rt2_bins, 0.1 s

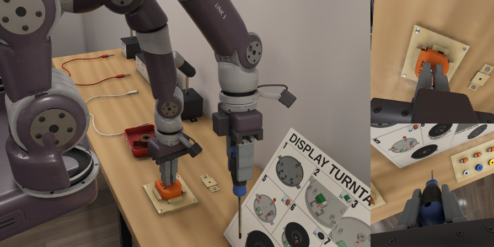R 365 -292 1120, -5 -19 -98, -33 -92 20, 33. L 379 -27 916, -1 1 -100, 100 -1 -1, 8. Base. Camera -80 -723 1589, 51 69 -52, 81 -58 1

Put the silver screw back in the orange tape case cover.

0 128 128 128 128 128 128 251 128 128 127 128 128 128 237 128 128 128
